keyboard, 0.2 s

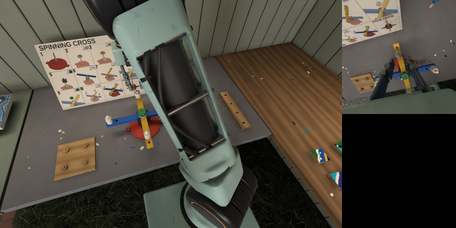R -148 476 504, 0 100 0, 96 0 28, 34. Base. Camera 648, 0 81 59, 100 0 0

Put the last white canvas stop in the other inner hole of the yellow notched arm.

> d7 r33 s23 z25
